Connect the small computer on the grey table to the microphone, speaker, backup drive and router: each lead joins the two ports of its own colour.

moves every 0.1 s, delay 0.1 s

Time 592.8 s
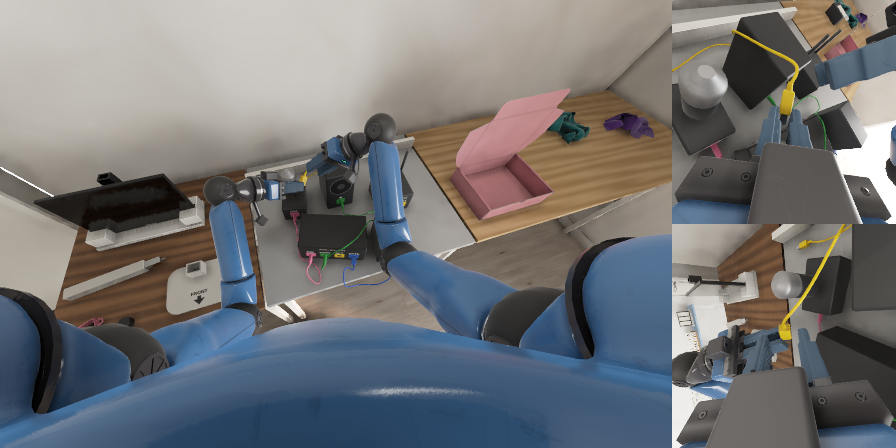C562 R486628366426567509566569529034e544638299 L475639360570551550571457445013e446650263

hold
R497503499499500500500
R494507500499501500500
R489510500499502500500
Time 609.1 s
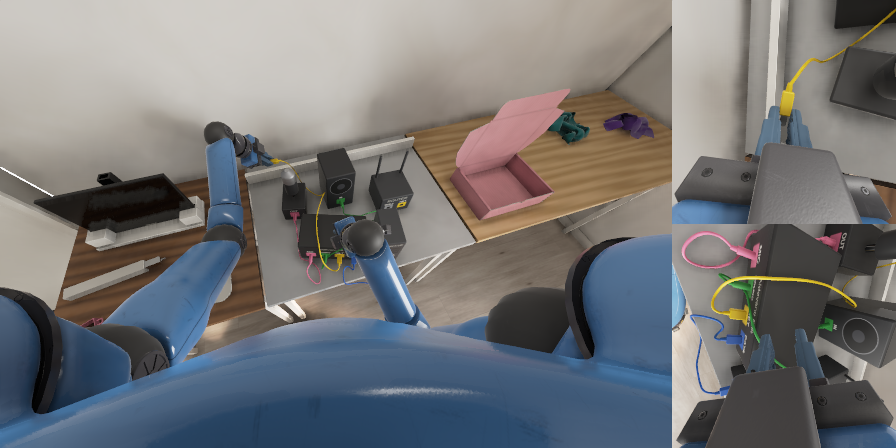C562 R507655326478587544467451581028e557653249 L440657405534584542517539409013e436626304

R503492511492524519500 L512480497504505498500
R504492510491525519500 L512481496504505498500
R504492509490525519506 L514482495505506498500
R505493508490524518500 L515483495505506499500
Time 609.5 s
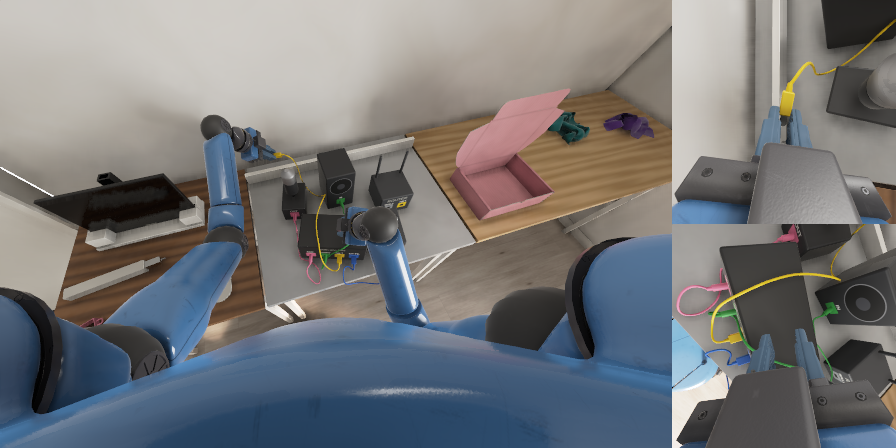C562 R508651331469585543515460590028e556653252 L446649404540580545511544411013e437626303

R506494507489524518500 L516483494505505499500
R506494506488524518500 L517483493505505499500
R506494506487524517500 L518483493506506500500
R507494506487524517500 L520483492506506501500
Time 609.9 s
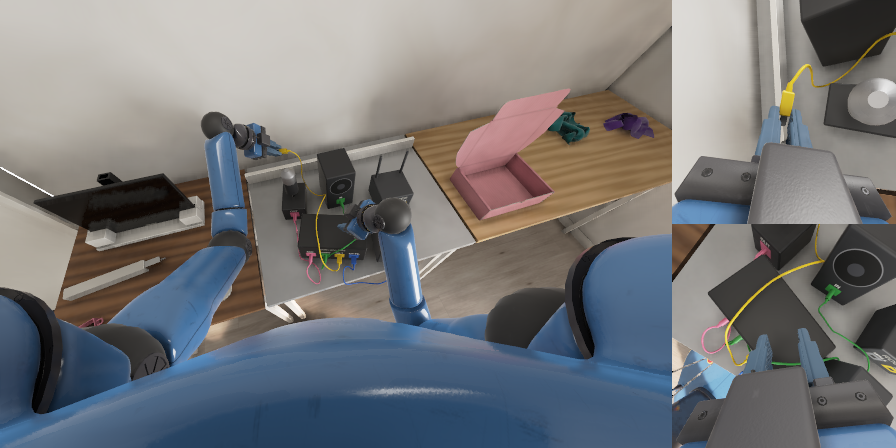C562 R511648334461583540555486582034e555653254 L453641401544576548504551414013e439628301

R507494506487524518500 L522484491506506501500
R507493506486523518500 L523484491507506501500
R508493506485523518500 L523485490508505502500
R508494506485523517500 L524486490508505502500
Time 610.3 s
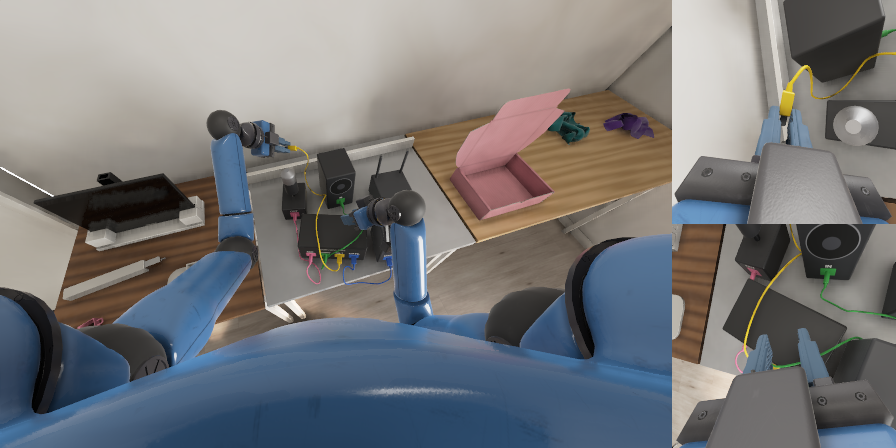C562 R514645337453579538580520556034e555653257 L463634397547572551495560420013e442631299

R508495506484522517500 L524487489507506502500
R508495506483522517500 L524488489507506502500
R508495507483521517500 L524491489508505503500
R507496507482521517500 L523494489508505503500
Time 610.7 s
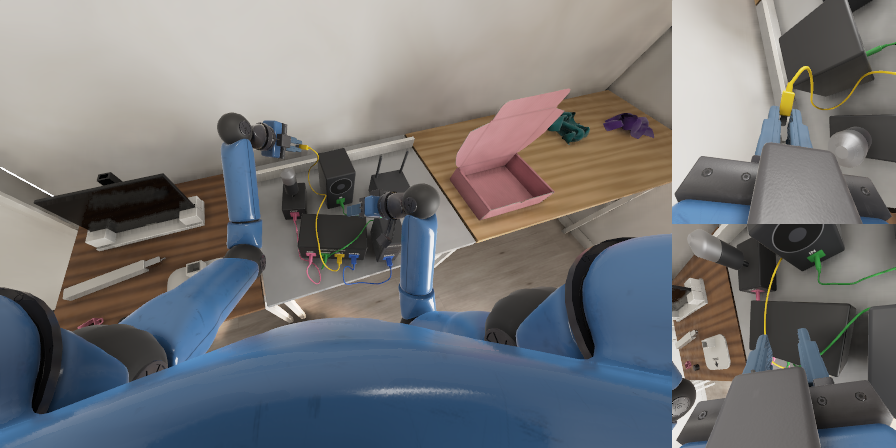C562 R517643340445576536584552518034e556653260 L474629392549568555486568428013e447634295

R507496508481521516500 L523496488507505502500
R507497508480520516500 L522499488507505502500
R506498509480519516500 L521501488508505502500
R506498510479519515500 L520503488508505502500
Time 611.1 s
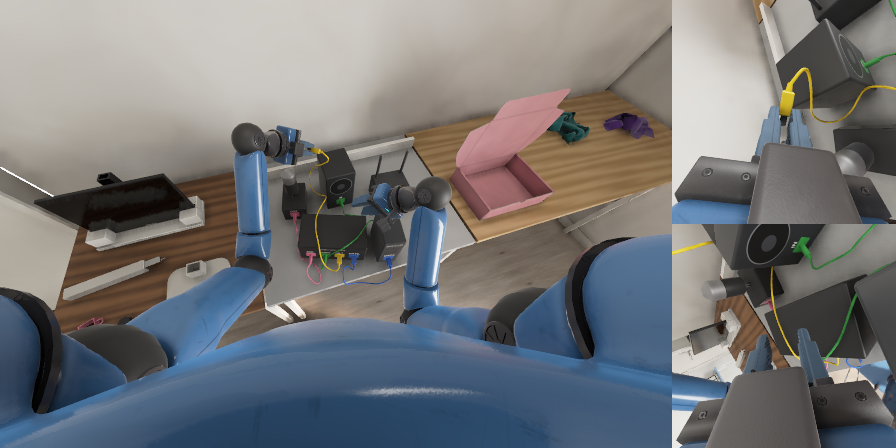C562 R520642343437571532567570474034e557652264 L484627387550563559478576438013e451638290

R506498509478519515500 L520505488507505502500
R505498509478519514500 L520507488507505501500
R505500510478519514500 L519508487507504501500
R506500510477518514500 L518509486507504501500
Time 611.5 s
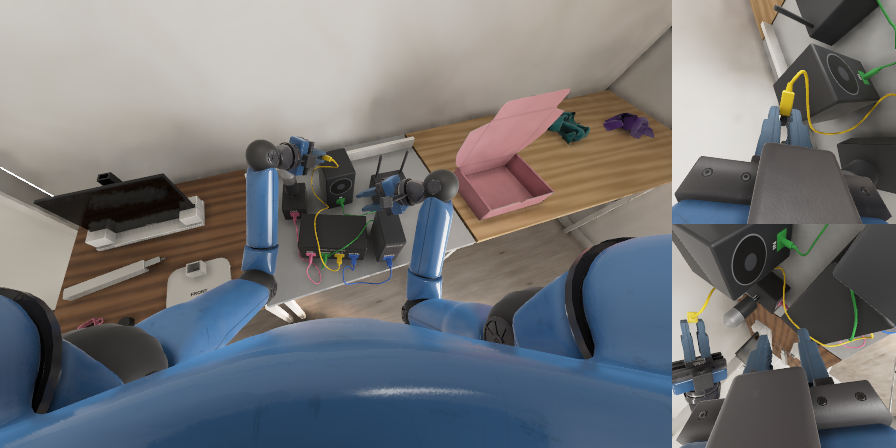C562 R523641348431567528538566435034e558651268 L493630382553557562472581449013e454643282

R506500509476517513500 L518511486507504502500
R506501509476517513500 L518512486507504502500
R506502510476517513500 L518513486507504502500
R506502509475516512500 L518514486507504502500
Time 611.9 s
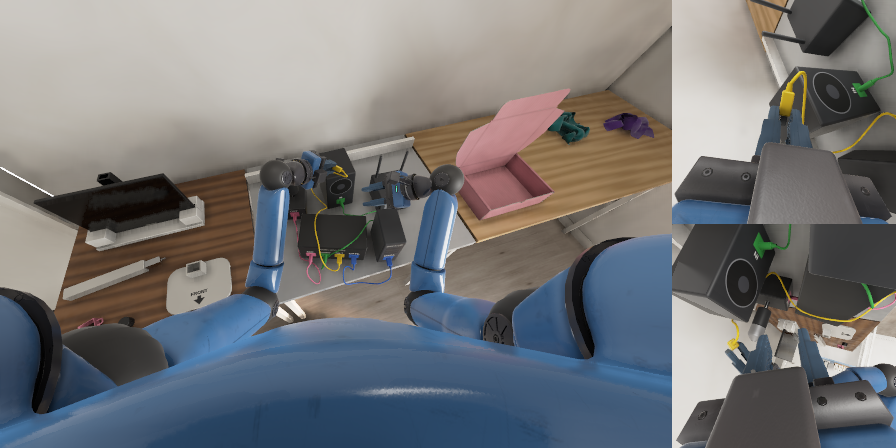C562 R526642352424561523505541409034e560650272 L501635376555552565467585460013e456647273

R506502509475516512500 L518514485507504501500
R506503509474516512500 L517514485508504501500
R506504509474516512500 L517514486508504502500
R506504509475515511500 L517514486507503502500
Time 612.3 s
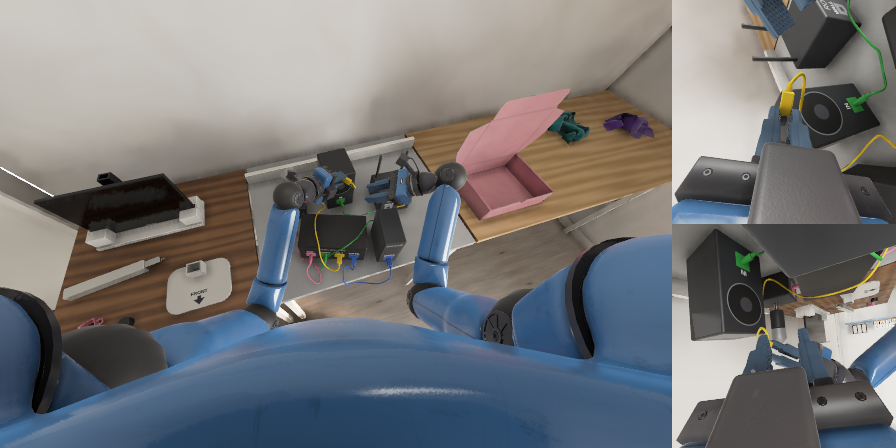C562 R528643356419555519477500403034e562649276 L509642370558546568462588472013e456650262

R505504508477513510500 L515513487506503502500
R504503506483509507500 L511510491505502501500
R502501504489506505500 L507506495503501500500
R500500502494503502500 L503502497501501500500
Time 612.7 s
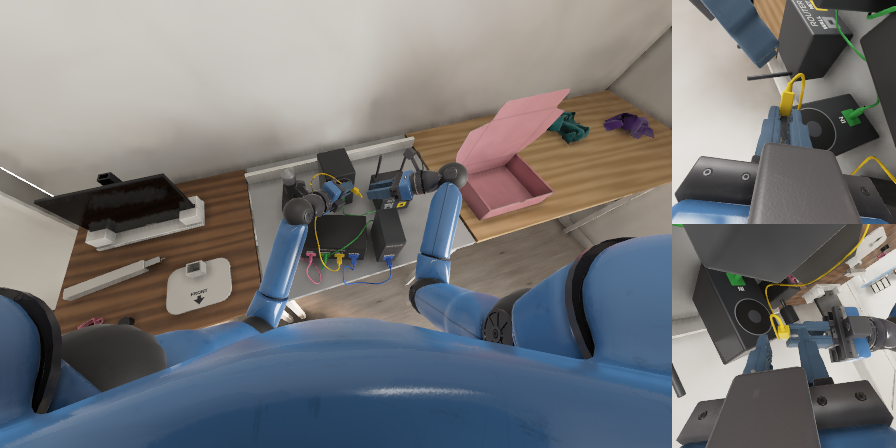C562 R530645360415549517463465414034e564648279 L515647365559541569459589482013e455652254

R500500500
hold
hold
R496502500
R492504501500499501500
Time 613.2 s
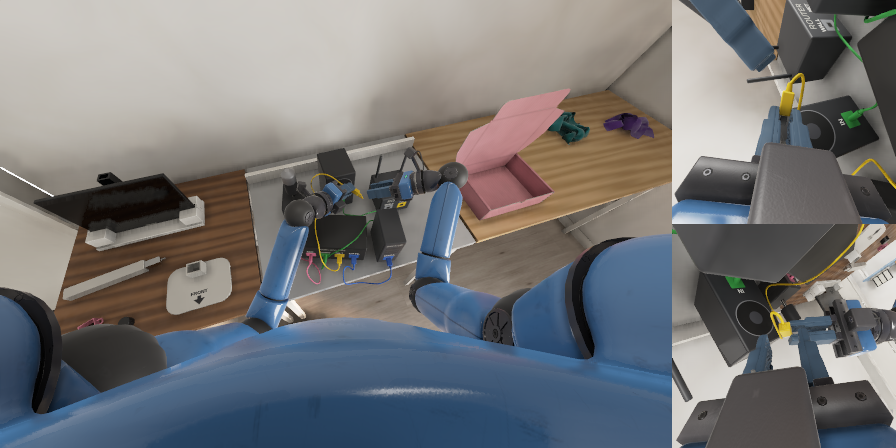C562 R530645360415550516462464415034e564648279 L515647365559541569459589482013e455652254

R488507503500497501500
R485508503500497501500
R485508503
R487507502
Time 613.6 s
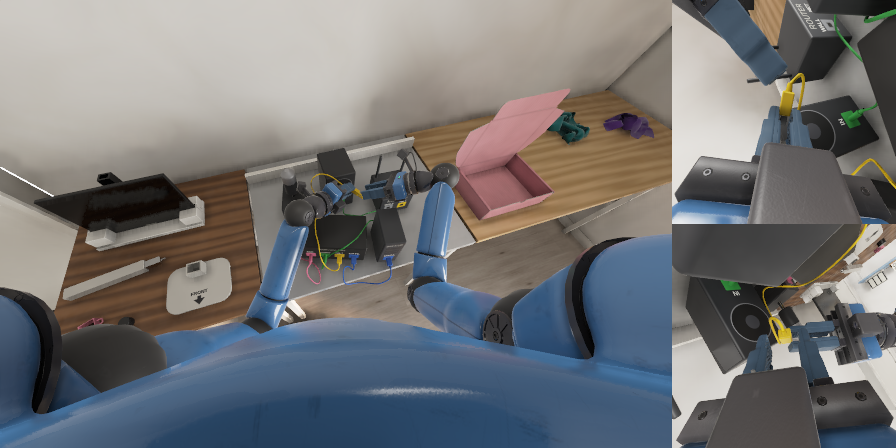C562 R525648361414549514466463414034e563648280 L515647365559541569459589482013e455652254

R491505501
R495503501
R498501500
hold
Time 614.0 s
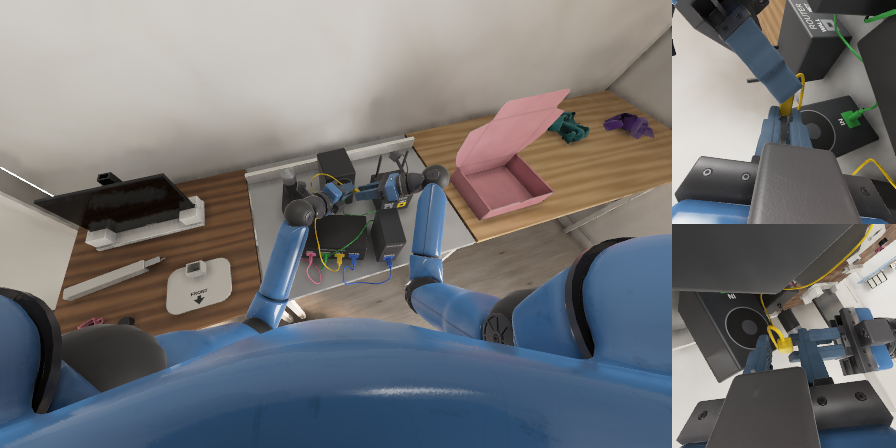C562 R521650362414548513466463414034e561648279 L515647365559541569459589482013e455652254

hold
R500499500500500500466
hold
hold
hold
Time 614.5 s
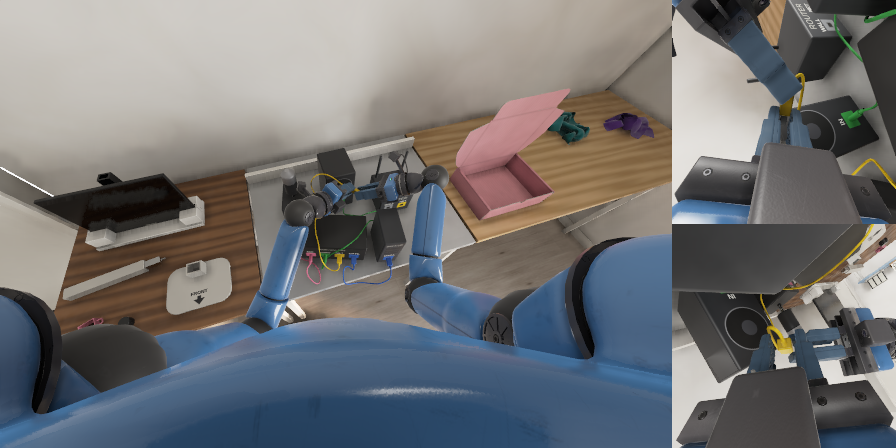C562 R521650362414548514466463414016e561648279 L515647365559541569459589482013e455652254

hold
hold
hold
hold
L500500500500500500520
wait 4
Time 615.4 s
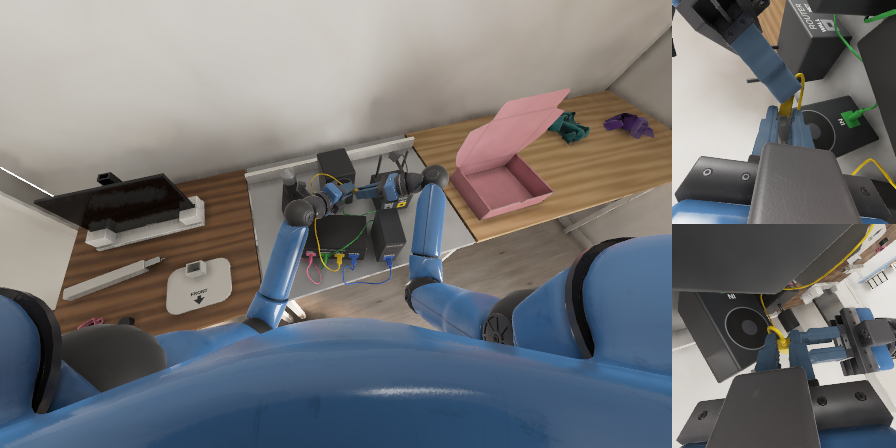C562 R521650362414548513466463414016e561648279 L515647365559541569459589482031e455652254

hold
L499498498
L495496494
R502500500 L491494489
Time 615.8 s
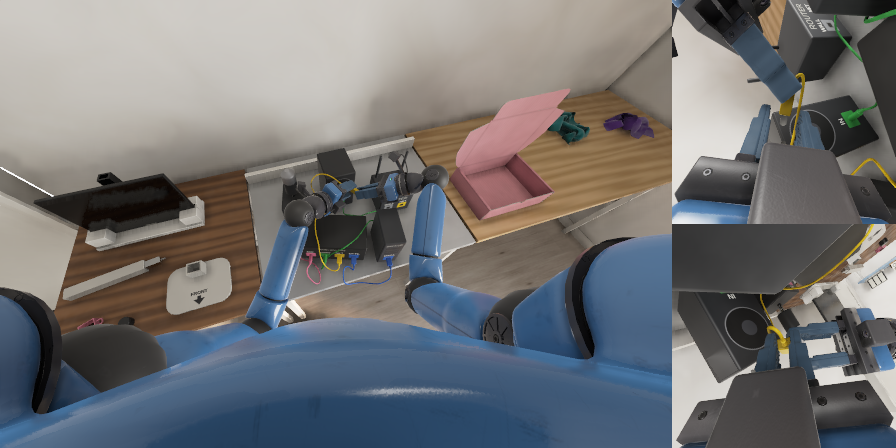C562 R521650362414548513466463414016e561648279 L514646363559541569459589482033e454652253

R504499501500500499500 L489491484498499499500
R513498503500502496500 L495493487493498497500
R526497507501505493500 L507500496486497494500
R537495512501507490500 L520507506479495491500
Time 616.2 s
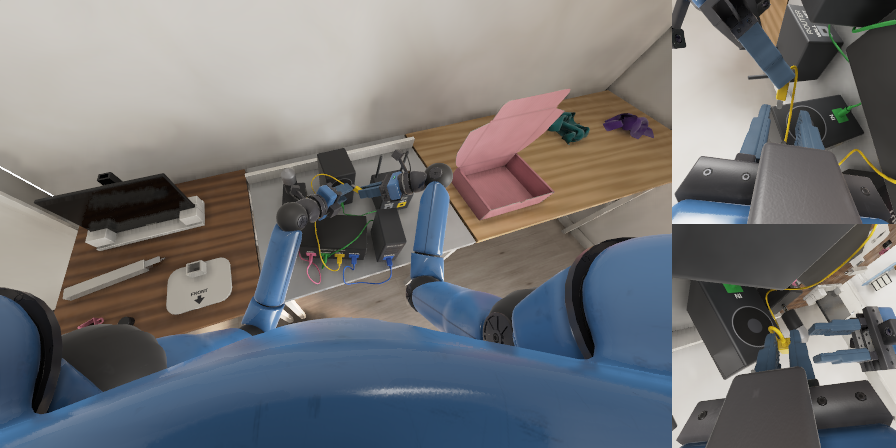C561 R525650363416552516462465414016e562648280 L512644359559545567463589474033e454653251

R544493514501508489500 L530513512474492489500
R548494514501509488500 L535515516473491489467
R549500512501510487500 L535515516473490490500
R548508507501511486500 L534514515473489490500
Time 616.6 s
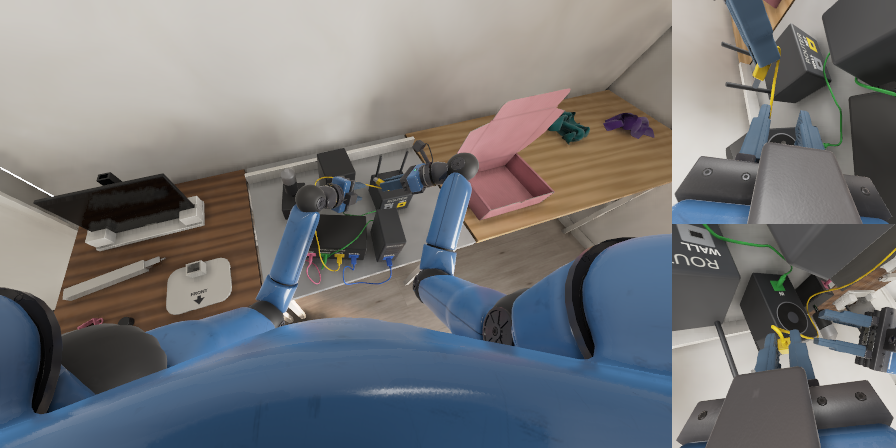C562 R548648369431567528444476421016e568646285 L527651365561560552485573434030e462648267

R546519501501513486500 L532514515474489491500
R543529494500516488500 L530513515476490493500
R538535487498519490500 L529512514477490494500
R530539483498521492500 L528511514477489494500
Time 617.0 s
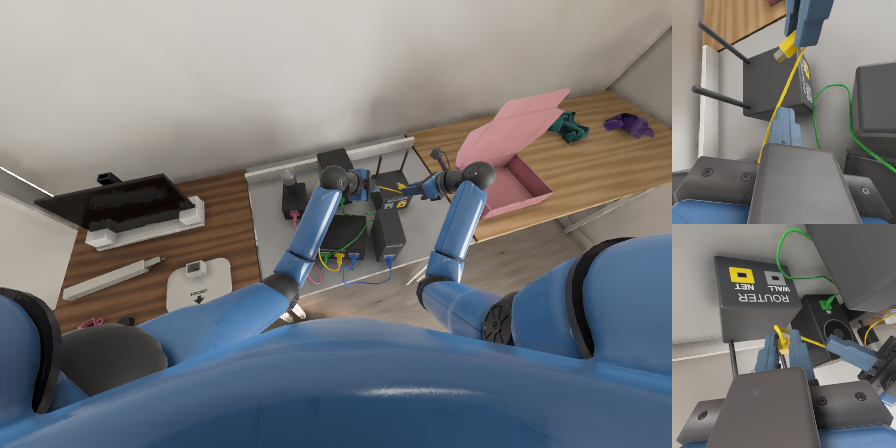C562 R565657368450577540426487434016e569647280 L540656372561569539503547412000e469642279

R520543482501522493500 L528511513478489495500
R510545486503521493500 L526511513479489496500
R502546491506520493500 L524510513480489496500
R498539496507516494500 L520508511484492497500
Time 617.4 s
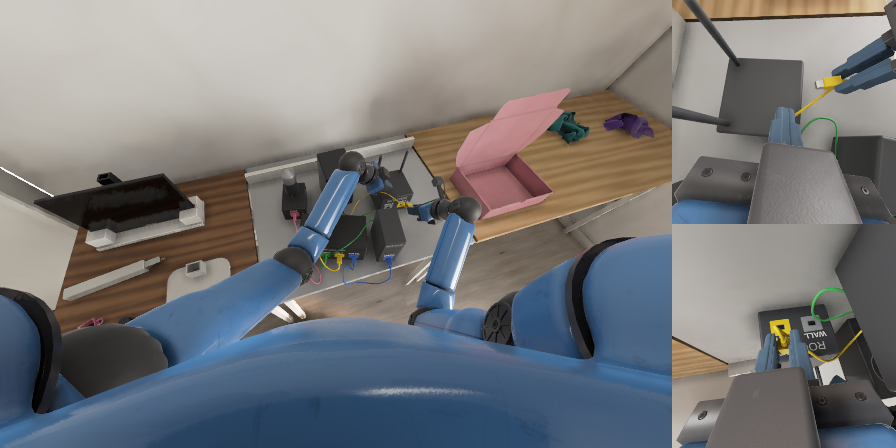C562 R573679362477579557406498465016e559653256 L553662379562575524524511403000e479628295

R497527499505511496500 L514506507489495499500
R498515501503506498500 L507503504494496500500
L502501501
R499501500
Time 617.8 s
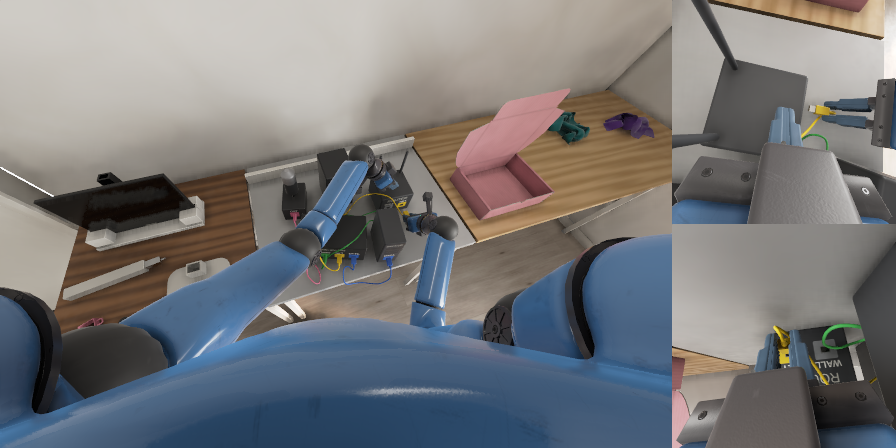C562 R572687362487577563403504475016e557653249 L557664381561577519530500404000e483622300

hold
L500500500
hold
hold
R500500502 L501502500
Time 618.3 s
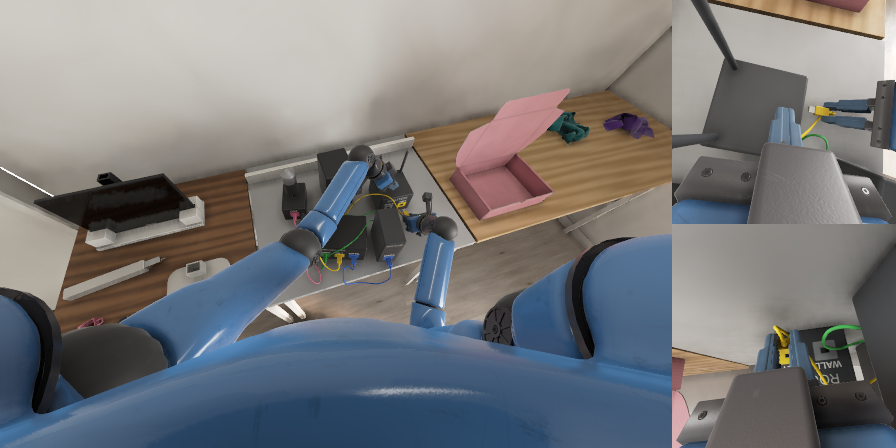C562 R572687362487577563403504475016e557653249 L557664381561577519529500404000e483622300

R499499505500501501500 L502504500
R497499509 L503507501
R497500511500501500500 L504510501
R498500511 L504512501500500499500
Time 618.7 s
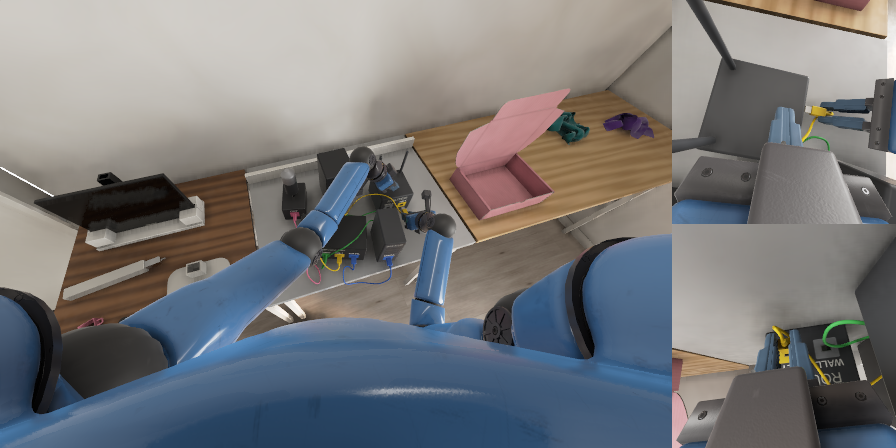C562 R571687365487577563403503476016e557653251 L558667381561577519529500404000e483621300

R498499509 L503511501
R498499506 L501508501
R499500504 L501509500
hold
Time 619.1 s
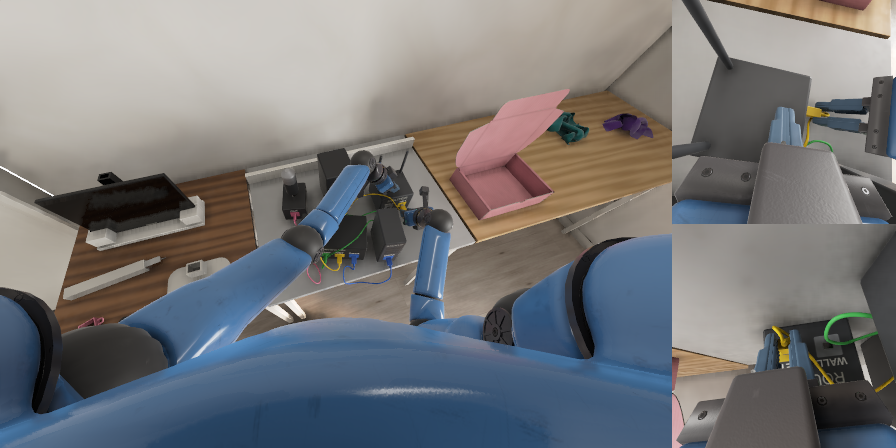C561 R571687368488577563403503477016e559653256 L560669383562576519529500404000e484620302

hold
R499500505
R498500507
R498500511 L501509499
